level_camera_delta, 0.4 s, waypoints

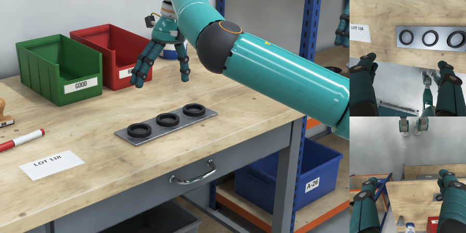R 443 404 1320, 0 100 0, -77 0 -64, 126, tips 0 -75 146, 12 74 147, -12 74 147. L -25 502 1272, -17 98 -8, 75 18 64, 126, tips 0 75 145, 12 -74 147, -12 -74 147. Camera 659, 0 43 90, 100 -1 0

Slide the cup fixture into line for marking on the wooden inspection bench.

R500500500 L463558529495500512500
